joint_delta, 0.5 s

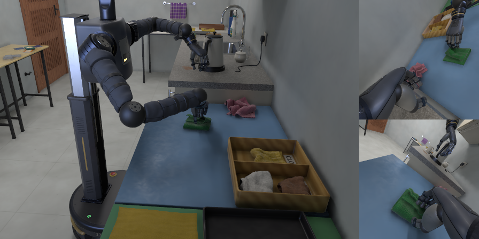R joints 47 39 -61 97 94 -57 -52, 474 -56 64, 0 21 -98, -1 98 21, 34, tips 15 23 124, 21 71 126, 4 71 126, -13 72 122, -27 74 109. L joints 96 82 -94 128 80 -55 20, 448 271 222, 0 0 -100, -86 51 0, 29, tips 15 -25 124, 21 -69 126, 4 -69 125, -13 -70 121, -27 -72 110. Torso joints 689. Base. Camera 558 -1333 670, -11 89 -43, 99 14 2

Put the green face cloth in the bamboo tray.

R480491491481487512482501t500500500i500500500m500500500r500500500l500500500 L500500500500500500500499t500500500i500500500m500500500r500500500l500500500 B500500500
